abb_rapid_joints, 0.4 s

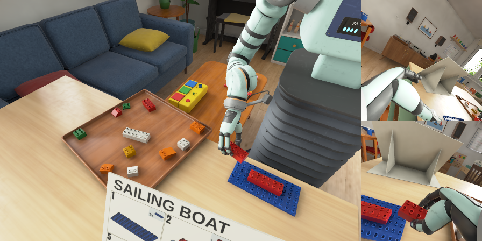R joints -10 20 -12 130 34 -79 67, 368 -192 84, 13 41 -90, 96 -27 1, 26, tips 11 21 104, 17 59 105, 3 60 105. L joints 2 80 -45 106 24 39 96, 362 279 153, 10 -98 -16, -99 -11 5, 81, tips 13 10 103, 18 -89 104, 3 -89 105. Torso joints 287. Base. Camera 754 -138 549, -61 -38 -70, -53 85 0
T_ROB_R: MoveAbsJ [-9.6,19.5,-11.6,129.9,34.4,-78.7,66.8], vmax, fine, tool0;
T_ROB_R: g_MoveTo 25.6;
T_ROB_R: Set_thumb [11.3,21.0,104.2];
T_ROB_R: Set_index [16.7,58.9,105.0];
T_ROB_R: Set_middle [2.8,59.5,105.2];
T_ROB_L: MoveAbsJ [2.2,79.5,-44.9,106.4,24.1,39.2,96.5], vmax, fine, tool0;
T_ROB_L: g_MoveTo 80.6;
T_ROB_L: Set_thumb [12.7,10.3,103.3];
T_ROB_L: Set_index [17.8,-89.0,104.3];
T_ROB_L: Set_middle [3.4,-89.5,105.3];
Set_torso [287.1];
Set_base [0.0,0.0,0.0];

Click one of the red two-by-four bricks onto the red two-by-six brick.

T_ROB_R: MoveAbsJ [-0.9,16.0,-22.5,125.4,34.3,-81.7,64.6], vmax, fine, tool0;
T_ROB_R: g_MoveTo 10.7;
T_ROB_R: Set_thumb [13.7,49.0,93.3];
T_ROB_R: Set_index [16.7,39.0,98.2];
T_ROB_R: Set_middle [3.4,48.7,101.8];
T_ROB_L: MoveAbsJ [2.1,79.6,-44.8,106.6,24.2,39.2,96.4], vmax, fine, tool0;
Set_base [0.0,-0.1,0.0];
